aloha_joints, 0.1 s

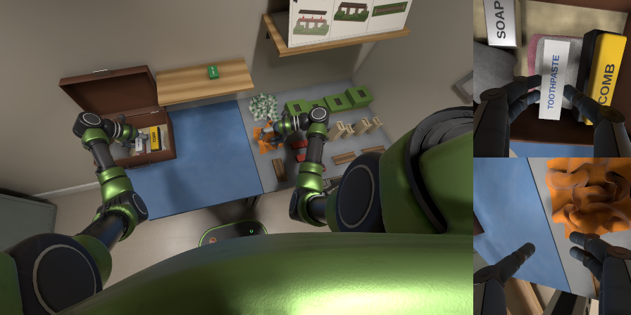R joints 29 5 90 70 -105 90, 489 -257 102, 13 48 -87, -22 -84 -50, 46, tips 0 -32 145, 12 31 147, -12 31 147. L joints 19 22 76 42 -101 74, 613 319 95, 17 0 -98, 0 -100 0, 26, tips 0 22 145, 12 -21 147, -12 -22 146. Torso joints 696. Base. Camera 92 -14 879, 40 -10 -91, -24 -97 0
[0.332, 0.387, 1.324, 0.728, -1.760, 1.299, 0.21, 0.000, 0.022, 0.145, 0.012, -0.021, 0.147, -0.012, -0.022, 0.146, 0.511, 0.087, 1.576, 1.230, -1.836, 1.567, 0.37, 0.000, -0.032, 0.145, 0.012, 0.031, 0.147, -0.012, 0.031, 0.147, 0.696, 0.000, 0.000, 0.000]

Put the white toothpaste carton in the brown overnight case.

[0.332, 0.386, 1.322, 0.728, -1.758, 1.296, 0.09, 0.000, 0.019, 0.144, 0.012, -0.016, 0.145, -0.012, -0.019, 0.146, 0.511, 0.087, 1.576, 1.230, -1.836, 1.567, 0.37, 0.000, -0.032, 0.145, 0.012, 0.031, 0.147, -0.012, 0.031, 0.147, 0.696, 0.000, 0.000, 0.000]
